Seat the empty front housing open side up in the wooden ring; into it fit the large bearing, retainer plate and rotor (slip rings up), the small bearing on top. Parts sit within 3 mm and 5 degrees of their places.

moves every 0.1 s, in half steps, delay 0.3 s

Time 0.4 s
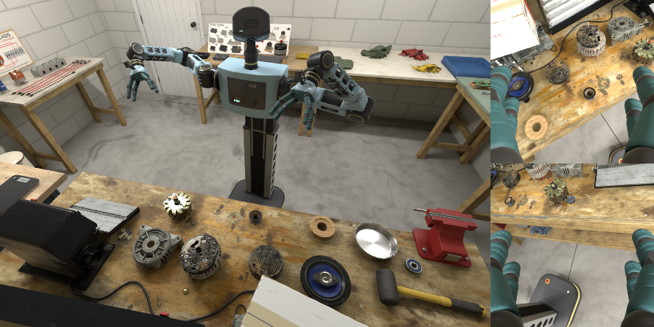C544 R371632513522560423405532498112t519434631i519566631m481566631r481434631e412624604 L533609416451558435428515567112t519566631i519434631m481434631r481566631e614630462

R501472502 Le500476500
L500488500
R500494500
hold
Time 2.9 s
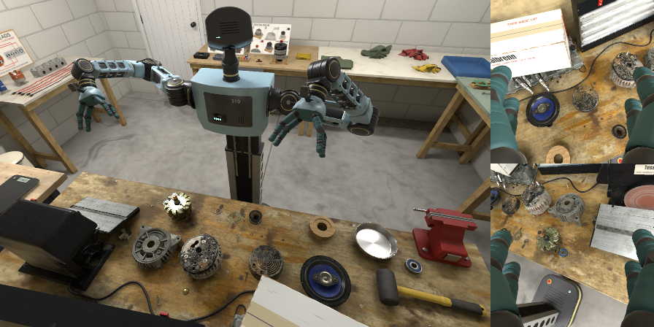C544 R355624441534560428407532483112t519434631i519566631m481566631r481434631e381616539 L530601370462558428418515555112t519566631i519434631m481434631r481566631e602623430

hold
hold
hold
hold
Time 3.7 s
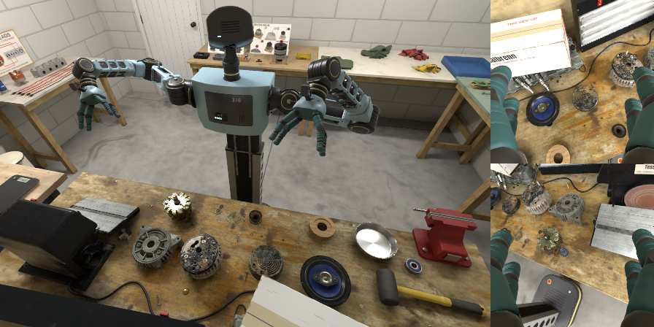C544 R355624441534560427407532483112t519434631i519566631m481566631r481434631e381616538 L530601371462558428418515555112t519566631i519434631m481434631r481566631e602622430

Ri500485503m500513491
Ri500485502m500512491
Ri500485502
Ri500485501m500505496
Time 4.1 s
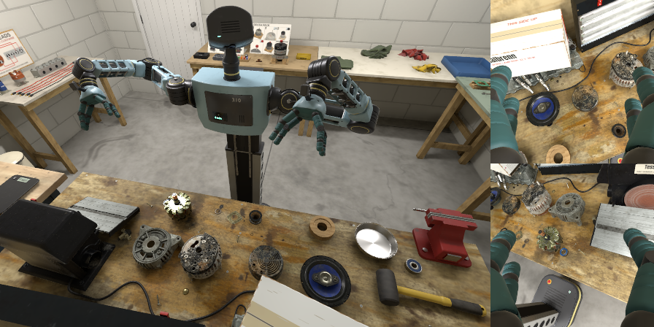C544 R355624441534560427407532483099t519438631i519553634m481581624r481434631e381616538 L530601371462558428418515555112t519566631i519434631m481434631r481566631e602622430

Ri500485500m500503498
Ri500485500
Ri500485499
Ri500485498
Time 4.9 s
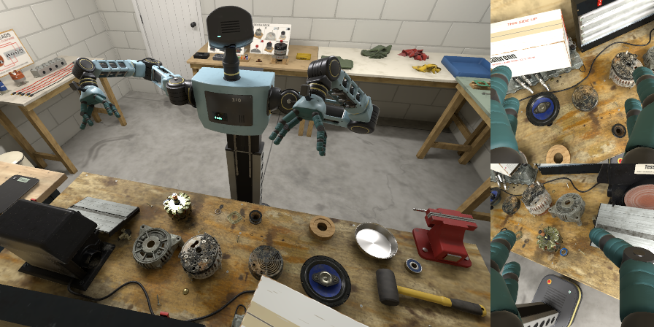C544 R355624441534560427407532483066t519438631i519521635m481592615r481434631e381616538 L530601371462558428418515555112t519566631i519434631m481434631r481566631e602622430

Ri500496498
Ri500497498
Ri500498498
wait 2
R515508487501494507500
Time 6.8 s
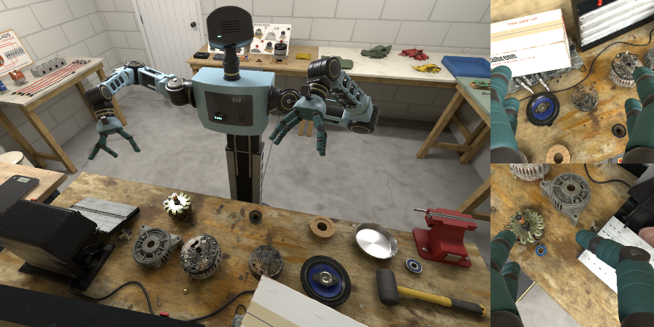C544 R379646411525578442414490450056t519438631i519511631m481593614r481434631e365612519 L530601371462558428418515555112t519566631i519434631m481434631r481566631e602622430

R571560411502472540500
R571560411503472537500
R572560412503472537500
R572560412502470540500e505548351
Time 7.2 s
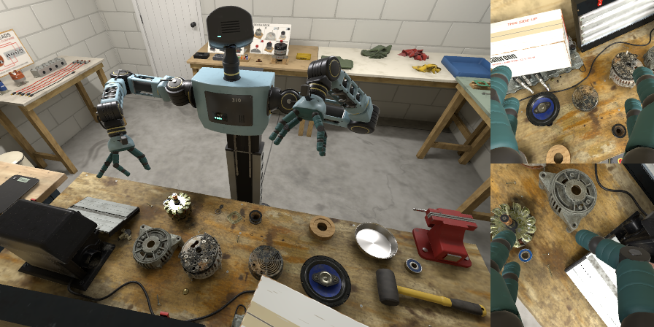C544 R390656396517583447428474436056t519438631i519511631m481593614r481434631e357617498 L530601371462558428418515555112t519566631i519434631m481434631r481566631e602622430

R572562412502470540500e521544351
R571562413502470540500e533538357
R564568412508472538500
R552574413513474534500
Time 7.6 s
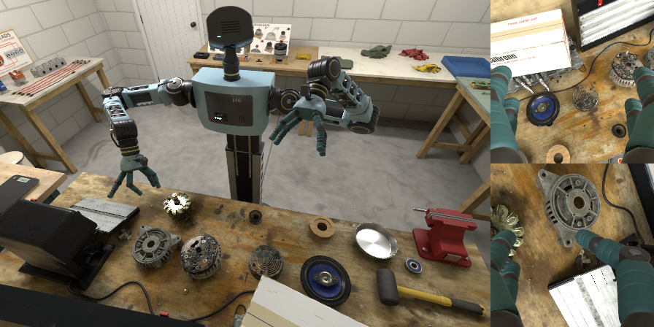C544 R401666382508587451446462425056t519438631i519511631m481593614r481434631e357625474 L530601371462558428418515555112t519566631i519434631m481434631r481566631e602622430

R526578425522480523500
R500578442529488512500
R483566462529494504500
R479552476524498501500
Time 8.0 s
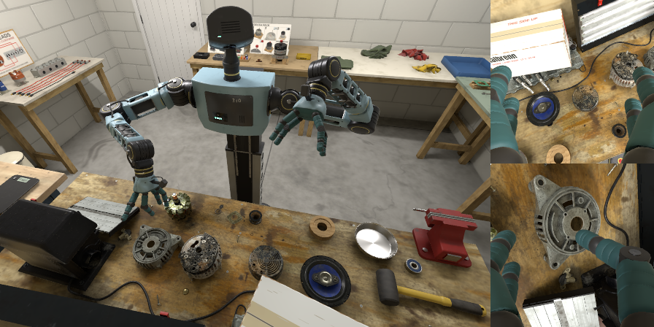C544 R410678369498591457465460415056t519438631i519511631m481593614r481434631e365631453 L531601371462558428418515555112t519566631i519434631m481434631r481566631e602622430

R482530489516500500500
hold
R497504500
hold
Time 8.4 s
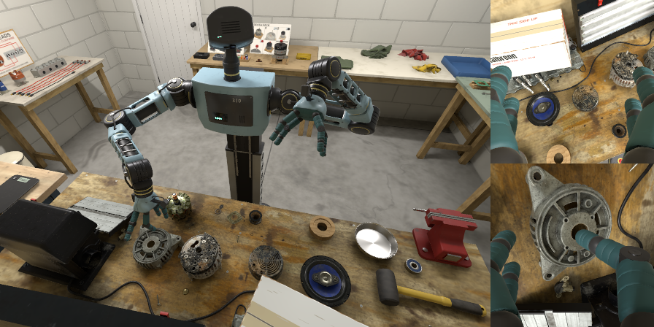C544 R408687363498596471468472410056t519438631i519511631m481593614r481434631e370633446 L531601371462558428418515555112t519566631i519434631m481434631r481566631e602622430

hold
hold
hold
hold
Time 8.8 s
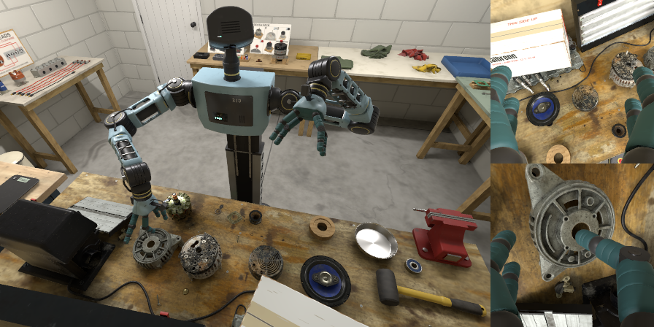C544 R407688363497596472468473409056t519438631i519511631m481593614r481434631e371633445 L531601371462558428418515555112t519566631i519434631m481434631r481566631e602622430

R498500504
hold
hold
R497498503
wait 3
R493512498507500499500
R487524490517500499500
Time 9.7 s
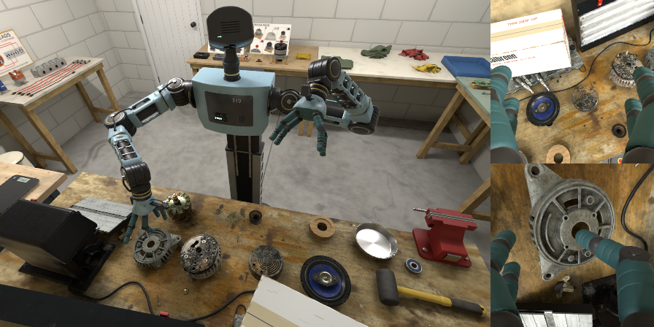C544 R407688363497596472468473409056t519438631i519511631m481593614r481434631e370633445 L531601371462558428418515555112t519566631i519434631m481434631r481566631e602622430

R477542483527500498500
R472554476534500497500
R473560478534500497500
R477562485530498498500
R487560500520498499500
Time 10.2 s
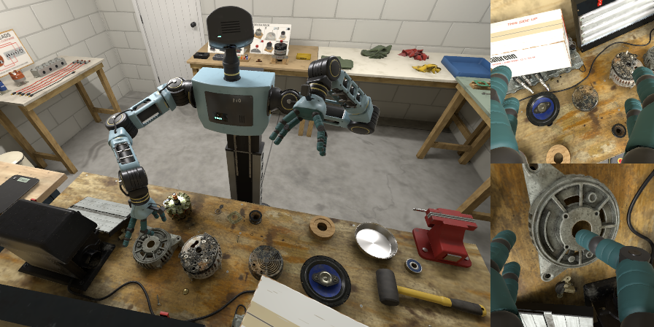C544 R405692361498598482467482407056t519438631i519511631m481593614r481434631e375635440 L531601371462558428418515555112t519566631i519434631m481434631r481566631e602622430

R496556514
R501550520
R504544520t500501500e500510503
R503532516t500502501e500508503
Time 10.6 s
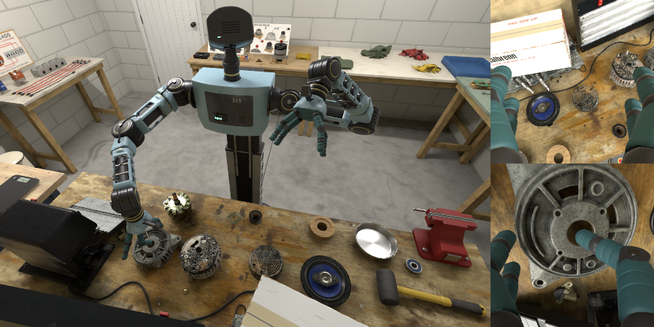C544 R401702359500600498468498405057t519438631i519511631m481593614r481434631e382638434 L531601371462558428418515555112t519566631i519434631m481434631r481566631e602622430

Rt500503501
Rt500501500
R500500503
Rt500499500
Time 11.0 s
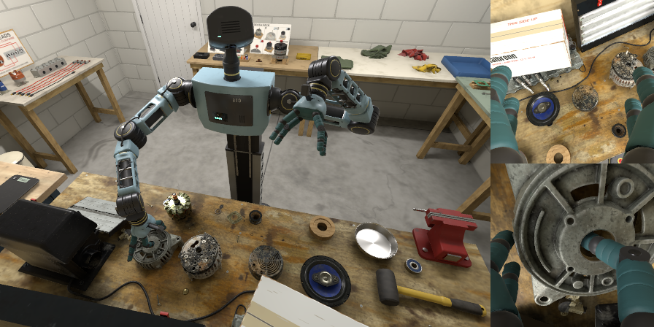C544 R402709362499600499468499405056t519439631i519511631m481593614r481434631e382639435 L531601371462558428418515555112t519566631i519434631m481434631r481566631e602623430

Rt500499500
Ri500487494
hold
Ri500487494
Ri500488493
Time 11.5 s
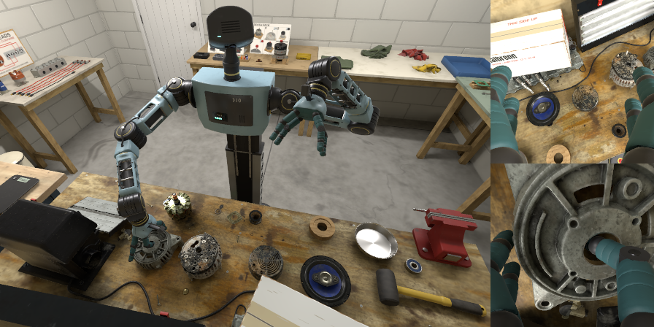C544 R402709362499600498468498405056t519438631i519511631m481593614r481434631e382639435 L531601371462558428418515555112t519566631i519434631m481434631r481566631e602623430

Ri500488493
Ri500488493
Ri500488493
Rt500504501i500489492
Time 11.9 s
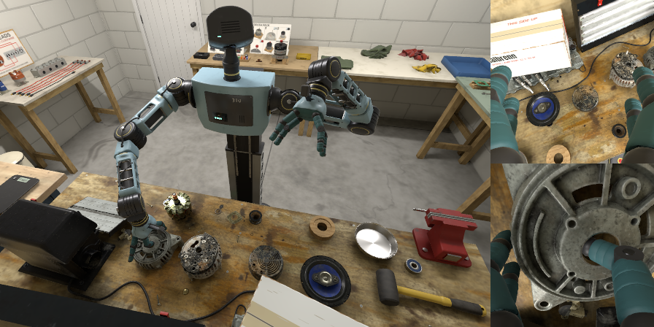C544 R402710362500600499468498405046t519438631i519500626m481593614r481434631e382639435 L530601371462558428418515555112t519566631i519434631m481434631r481566631e602623430

Rt500507502
Rt500510503i500490493
Rt500513503
hold
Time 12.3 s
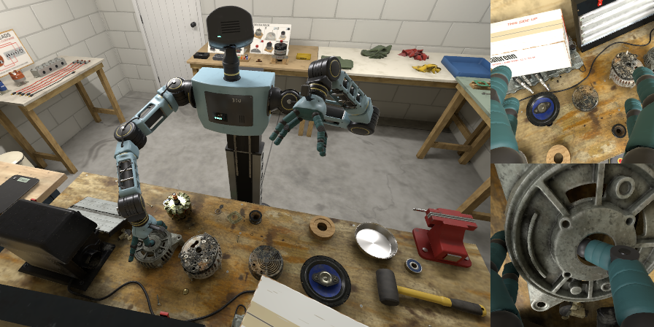C544 R402710362499600499468499405044t519436631i519497625m481593614r481434631e382639435 L530601371462558428418515555112t519566631i519434631m481434631r481566631e602623430

hold
Rt500500501
hold
R500494503t500501501
Rt500505502
Rt500509502
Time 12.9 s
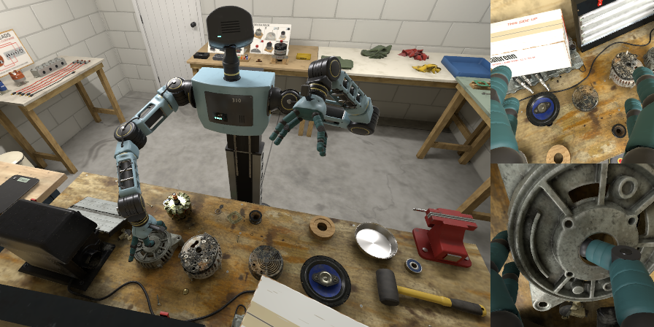C544 R402710362499600499468498405045t519437631i519498625m481593614r481434631e382639435 L530601371462558428418515555112t519566631i519434631m481434631r481566631e602623430

Rt500512502
hold
hold
Rt500501501
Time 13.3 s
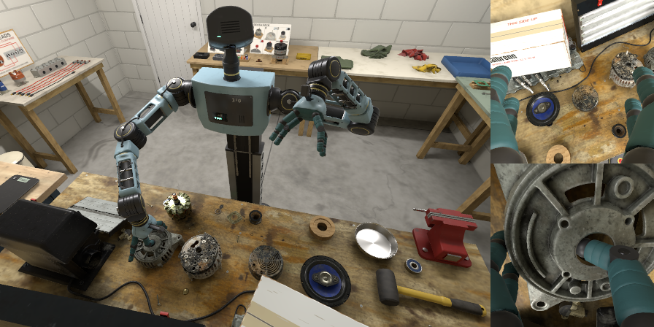C544 R402710362499600499468498405044t519436631i519497625m481593614r481434631e382639435 L530601371462558428418515555112t519566631i519434631m481434631r481566631e602623430

R500480503 L498502501503502503500t500488500i500512500m500512500r500488500
R501456504t500502502 L494506500508504506500
R502424509491500502500t500506503 L489512496513508512500t500489500i500511500m500511500r500489500
R506398516480500507500t500509504 L485518492519512516500t500489499i500510499m500510499r500490499
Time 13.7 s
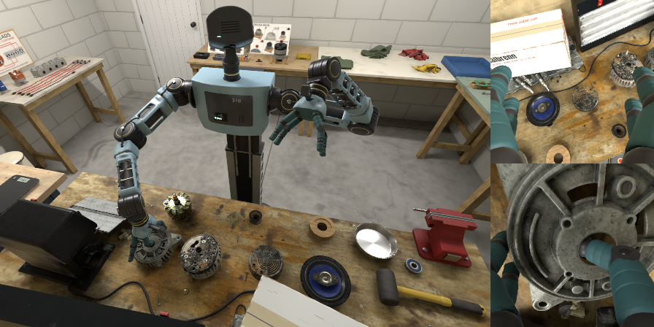C544 R402709362499600499468498405045t519435630i519497625m481593614r481434631e382639435 L530601371462558428418515555112t519564631i519436631m481436631r481564631e602623430

R508382525465500511500t500513504 L482522489524514519500t500489500i500511500m500511500r500489500
R509378529456498514500 L480526488527516522500t500489500i500511500m500511500r500489500
R509386532454498513500e441462563 L478526487528518524500t500488500i500512500m500512500r500488500
R507396530452494515500e450466561 L477528485529518525500t500488500i500512500m500512500r500488500
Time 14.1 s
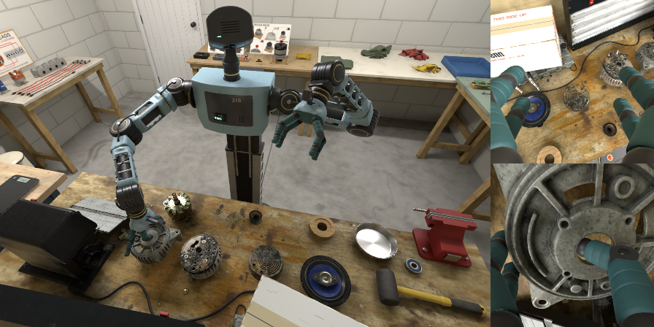C544 R402696363496599490468489406044t519436632i519497625m481593614r481434631e375635440 L528604369453561436420503560082t519548631i519450631m481450631r481550631e602624429

R508406528452494515500t500501499e455472562 L476528484529518525500t500488500i500511500m500511500r500489500
R508412525451492513500t500501498e463478558 L476530484531518524500t500488500i500512500m500512500r500488500e492510488
R508416525451490513500t500500497e467482560 L474530485531518524500t500495500i500512500m500512500r500488500
R511418522451488510500t500505499e473482555 L471530485531518524500t500495500i500505500m500505500r500495500
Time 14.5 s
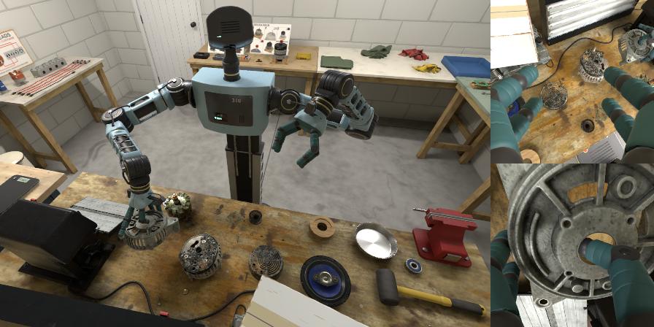C544 R403679367488592464473462412044t519437632i519498626m481593614r481434631e366629450 L524608367439563451428482567055t519534631i519463631m481463631r481537631e601627427

R516424518452482509500t500511502 L470532486531518524500t500497500i500505500m500505500r500495500
R522432513456478506500t500517506 L469532485531518524500t500496499i500505499m500505499r500495499
R528442508459472504500 L469534485532518522500t500491498i500513497m500513497r500487497
R534450506460466500500 L467534483531518521500t500497499i500505499m500505499r500495499
